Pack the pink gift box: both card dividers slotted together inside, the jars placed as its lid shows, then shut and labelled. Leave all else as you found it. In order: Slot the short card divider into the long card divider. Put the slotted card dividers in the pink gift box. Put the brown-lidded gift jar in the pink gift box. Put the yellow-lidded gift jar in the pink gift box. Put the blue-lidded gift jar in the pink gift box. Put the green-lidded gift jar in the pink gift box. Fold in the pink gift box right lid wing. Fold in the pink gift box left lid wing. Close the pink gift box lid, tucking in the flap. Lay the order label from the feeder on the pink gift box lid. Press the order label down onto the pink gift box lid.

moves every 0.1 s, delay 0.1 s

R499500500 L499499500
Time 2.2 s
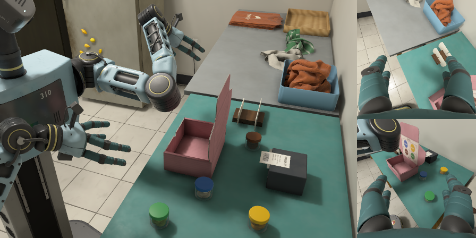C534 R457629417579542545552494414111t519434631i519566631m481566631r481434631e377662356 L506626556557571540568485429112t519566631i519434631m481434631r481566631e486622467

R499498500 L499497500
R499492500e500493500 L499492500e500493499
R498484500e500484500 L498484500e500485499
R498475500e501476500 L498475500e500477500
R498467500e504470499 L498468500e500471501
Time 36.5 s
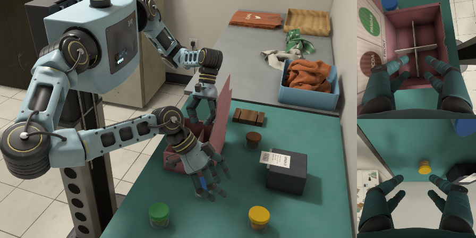C534 R524655405561577480531500595049t519467631i519532631m481532631r481468631e422609384 L518666498486587452411511545030t519523631i519477631m481477631r481523631e493644588

L512483571501533480500
L513485572502535480500
L517486570503537480500e489451551
L523486565503539480500e490452542
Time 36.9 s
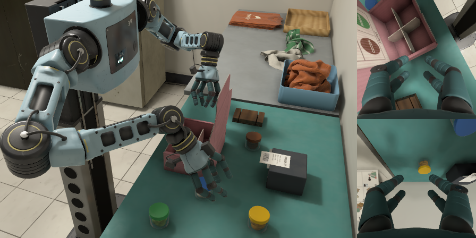C534 R524655406561577480531500595049t519467631i519532631m481532631r481468631e422609384 L523659523490590458440528575030t519523631i519477631m481477631r481523631e491627610

L532487554504541480500e499463526
L542489540504542479500
L554492522505542480500
L562495506505542481500
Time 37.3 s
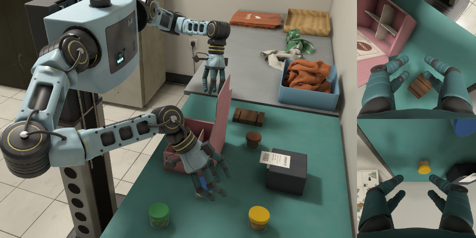C534 R524655406561577480532500595049t519467631i519532631m481532631r481468631e422609384 L535656537493594466485533593030t519523631i519477631m481477631r481523631e493618615

L566498489505542482500
L566501475505542483500
L559506462506542483500
L550511451507543483500
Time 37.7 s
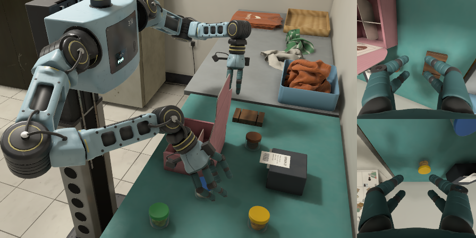C534 R524655406561577480532500595049t519467631i519532631m481532631r481468631e422609384 L556656532496596473533527590030t519523631i519477631m481477631r481523631e507623601

L537517441507544483500
L524522433507544484500
L512526429508543485500
L504528428508541487500
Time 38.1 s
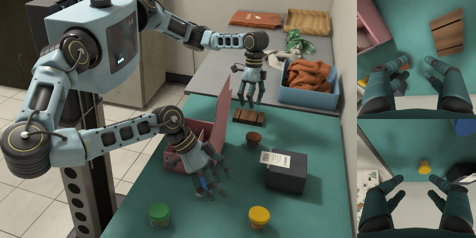C534 R524655406561577480532500595049t519467631i519532631m481532631r481468631e422609384 L566663513500598481574513566030t519523631i519477631m481477631r481523631e518624582

L499525437507535489500
L498520450505527492500
L498512469503517494500
L498506484501509497500
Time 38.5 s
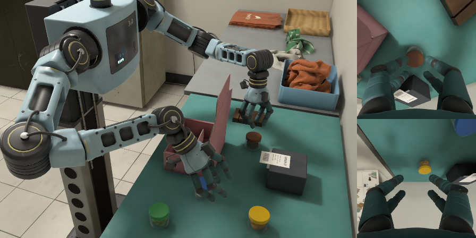C534 R524655405561577480532500595049t519467631i519532631m481532631r481468631e422609384 L566669497504599487591502541030t519523631i519477631m481477631r481523631e521624569

hold
hold
hold
hold
L499503501t500511500i500488500m500488500r500512500
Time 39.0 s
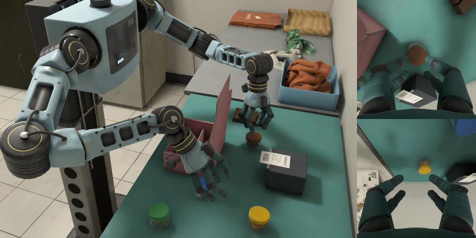C534 R524655405561577480532500595049t519467631i519532631m481532631r481468631e421609384 L566670494505599487593500536030t519523631i519477631m481477631r481523631e522624565

L499506501t500515500i500485500m500485500r500515500
L499509501
L499510501
L499510501
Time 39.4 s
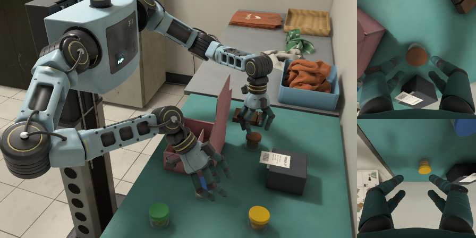C534 R524655405561577480532500595049t519467631i519532631m481532631r481468631e422609384 L566673494505599487593500536058t519538631i519464631m481463631r481537631e521625565

L499511501
L499513501
L499515501
L499516501
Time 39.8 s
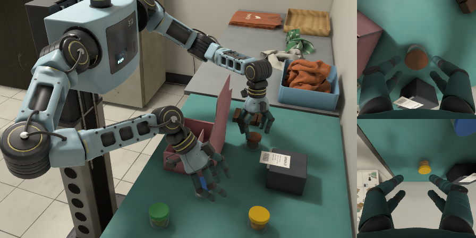C534 R524655405561577480532500595049t519467631i519532631m481532631r481468631e422609384 L566677494505599487593500536059t519538631i519462631m481462631r481538631e520626565

L499516501
L500512501
hold
hold
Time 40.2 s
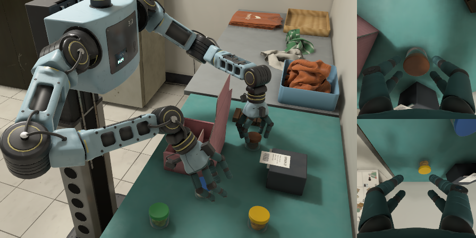C534 R524655405561577480532500595049t519467631i519532631m481532631r481468631e422609384 L566681494505599487593500536060t519538631i519462631m481462631r481538631e520627565

hold
L499500501
hold
Lt500494500i500506500m500506500r500494500
L499500501t500488500i500512500m500512500r500488500
Lt500488500i500512500m500512500r500488500
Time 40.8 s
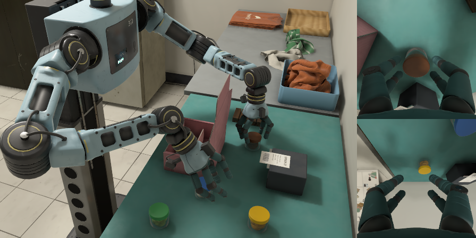C534 R524655405561577480532500595049t519467631i519532631m481532631r481468631e422609384 L566681494505599487593500536058t519537631i519463631m481463631r481537631e520627565

L499501501t500498500i500503500m500503500r500497500
Lt500496498i500508498m500507498r500493498
Lt500492497i500514496m500513496r500487496
L500501501t500489497i500517495m500516495r500483495
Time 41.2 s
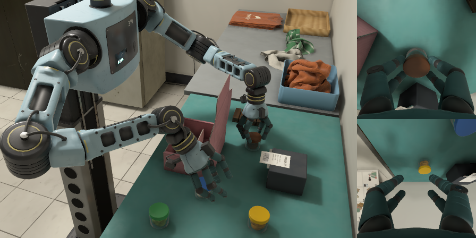C534 R524655405561577480532500595049t519467631i519532631m481532631r481468631e422609384 L566682494505599487593500536041t519528630i519471631m481472631r481528631e519628565

Li500516496m500515496r500485496
hold
L499500501m500514497
hold
L499498501
L499487502
L499473504
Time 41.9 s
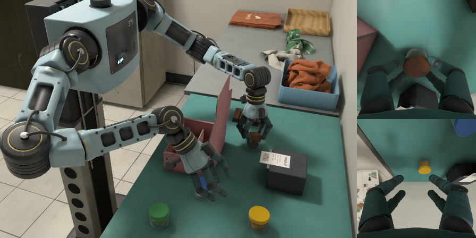C534 R524655405561577480532500595049t519467631i519532631m481532631r481468631e422609384 L566682494505599487593500536040t519528630i519472630m481473630r481527631e519628564

L500458511500498500500
L500449521500495500500
L501449535500492500500
L501454547500490500500
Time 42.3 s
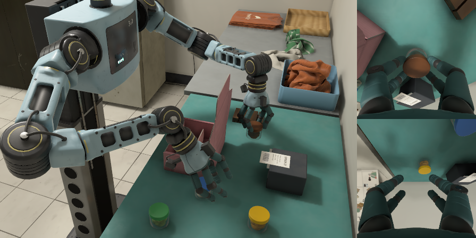C534 R524655405561577480531500595049t519467631i519532631m481532631r481468631e421609384 L566669498505599487592500538040t519528630i519472630m481473630r481527631e521625568

L501460557501488501500
L500465562501486501500
L493469563501485501500
L484472562501484501500
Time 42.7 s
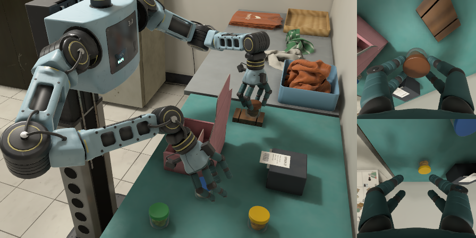C534 R524655405561577480531500595049t519467631i519532631m481532631r481468631e421609384 L566656517507599488585500552040t519528630i519472630m481473630r481527631e519621584

L470478556501484501500
L456484548501483501500
L443491536501483501500
L434497522501483501500
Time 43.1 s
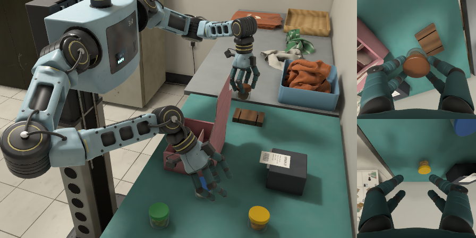C534 R524655406561577480531500595049t519467631i519532631m481532631r481468631e421609384 L555650533509599490575500566039t519528630i519472630m481473630r481527631e511618600

L431502502501483501500
L431507483500482501500e492507503
L437511463500482501500e508514481
L443513448500482501500e522514464
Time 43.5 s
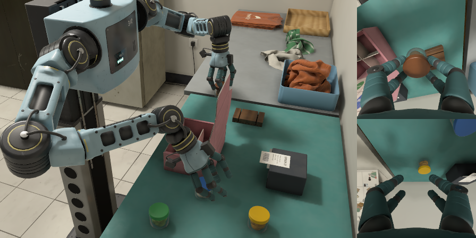C534 R524655406561577480532500595049t519467631i519532631m481532631r481468631e422609384 L537651532511599492563499578039t519528630i519472630m481473630r481527631e506617606

L448514438499483501500e533509449
L450514435499483500500e537503440
L452514436499484500500e536498435
L455513440499485500500e532494434
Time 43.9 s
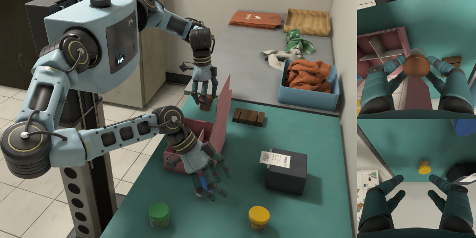C534 R524655405561577480532500595049t519467631i519532631m481532631r481468631e422609384 L521656513512599494547500588039t519528630i519472630m481473630r481527631e515621593

L462511450499488500500e525491441
L470508461499490500500e517491452
L481505476e510493469
hold
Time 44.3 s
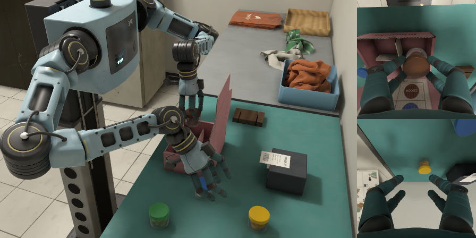C534 R524655405561577480532500595049t519467631i519532631m481532631r481468631e422609384 L509659497513599496534499594039t519528630i519472630m481473630r481527631e524619571

hold
hold
hold
hold
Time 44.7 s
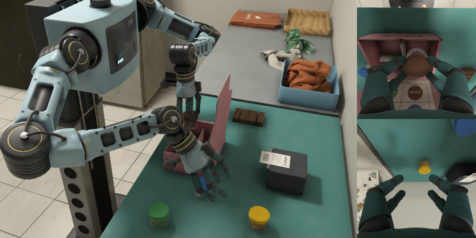C534 R524655405561577480532500595049t519467631i519532631m481532631r481468631e422609384 L508659496513599495533500594039t519528630i519472630m481473630r481527631e525618570

L500512501
L500524501
L500537502
L500542502
L499541502
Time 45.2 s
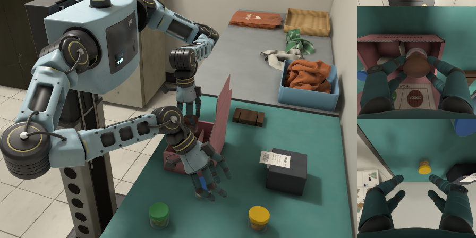C534 R524655405561577480532500595049t519467631i519532631m481532631r481468631e422609384 L509667496513599496533500594039t519528630i519472630m481473630r481527631e523621571

L499537501
L499529501
L499522501
L499513501
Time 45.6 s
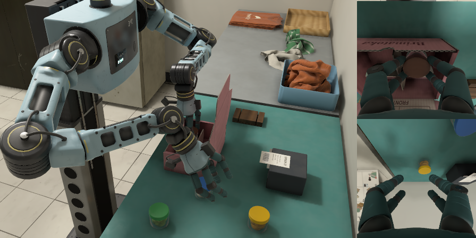C534 R524655405561577480532500595049t519467631i519532631m481532631r481468631e422609384 L508678496513599496533500594039t519528630i519472630m481473630r481527631e520625572

hold
hold
hold
R510505500502500505500 Lt500493499i500512497m500511497r500489497
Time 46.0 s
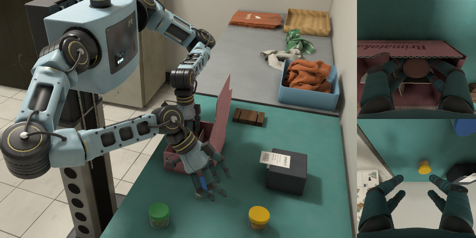C534 R524655405561577480532500595049t519467631i519532631m481532631r481468631e422609384 L508681496513599495533500594039t519528630i519472630m481473630r481527631e520625572

R522510499504501512500 L499499501t500498499i500504499m500504499r500496499
R538518498507501520500 L500498501t500501500i500499500m500499500r500501500
R550524498509501526500 L500497501t500503500i500497500m500497500r500503500
R556527500510500530500 L500492501t500503500i500496500m500496500r500503500
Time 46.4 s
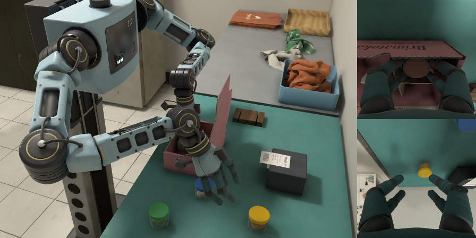C534 R533660404547587484533500594049t519467631i519532631m481532631r481468631e436617388 L508681496513599495533500594043t519530630i519470630m481471631r481529631e520625572

R556527502510499530500 L500485501t500503500
R548522503509499526500 L500471502i500498500m500498500r500502500
R537517503507500520500 L501460504m500498500r500502500
R522509502504500513500 L508457515498502498500t500501501
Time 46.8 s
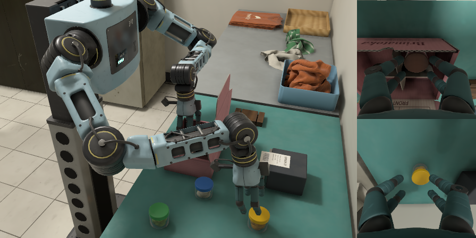C534 R549669404519598495532499595049t519467631i519532631m481532631r481468631e462619400 L509673496513599495533500594048t519532630i519468630m481468630r481532631e522623572

L518462528497505496500i500499501
R503501500 L528474543495507494500m500499501r500501501
L535486552495509493500
L539495557494509492500
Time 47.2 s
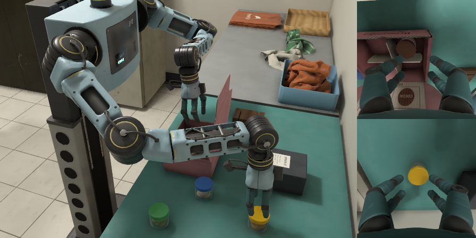C534 R552670404513599496532499595049t519467631i519532631m481532631r481468631e468618404 L516664506517598490539503592050t519533631i519467631m481467631r481533631e521616587

L541498559494510492500
L540499560494509491500
L541499559494510491500
L542500558495510490500
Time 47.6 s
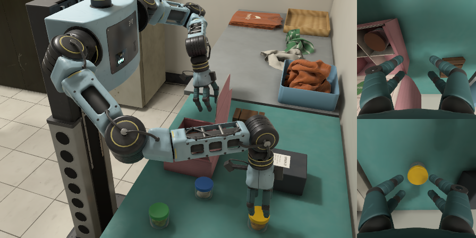C534 R552670405513599496532500595049t519467631i519532631m481532631r481468631e468618404 L529664524524595480549506587050t519533631i519467631m481467631r481533631e508604611

L546499554494510489500
L552499543494511487500
L559499528493512486500
L561499506493512486500
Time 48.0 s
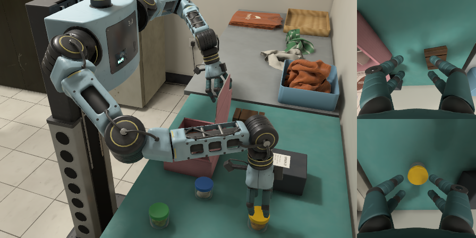C534 R552670405513599496533500595049t519467631i519532631m481532631r481468631e468618404 L545664539532590471560505580050t519533631i519467631m481467631r481533631e496594621

L558499487494511486500
L548499476495509488500
L535499473496507491500e524514482
R498499500 L521499479498504494500e518510486
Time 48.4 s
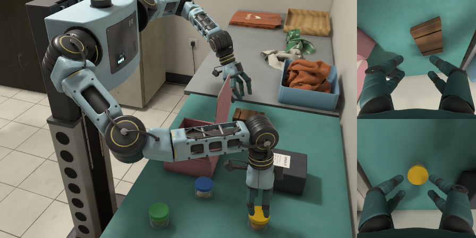C534 R552670405513599496533500595049t519467631i519532631m481532631r481468631e468618404 L561664535539584462568502574050t519533631i519467631m481467631r481533631e499597619

hold
hold
hold
hold
